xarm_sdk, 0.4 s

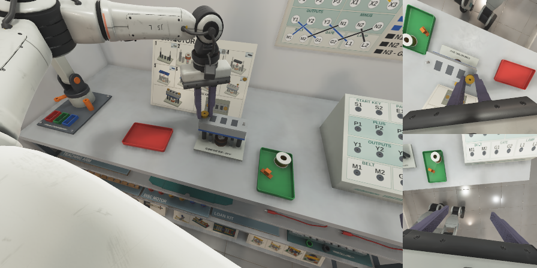R 350 -267 254, 0 0 -100, 0 -100 0, 128. L 515 239 141, 0 0 -100, -68 73 0, 27. Base. Head 29 49. Camera 138 38 531, 57 32 -76, 49 -87 0
right.set_servo_cartesian([349.8, -266.8, 254.4, -180.0, 0.0, 0.0])
right.set_gripper_position(850)
left.set_servo_cartesian([514.6, 238.7, 141.5, 179.9, 0.1, -136.9])
left.set_gripper_position(177)
base.move(0.0, 0.0, 0.0)
head.move(29.4, 49.3)

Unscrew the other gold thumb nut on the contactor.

right.set_servo_cartesian([349.7, -266.8, 254.3, -180.0, 0.0, 0.0])
left.set_servo_cartesian([514.5, 238.8, 141.5, 179.9, 0.1, -84.1])
left.set_gripper_position(0)
base.move(-0.2, -0.1, 0.0)
head.move(29.3, 49.2)
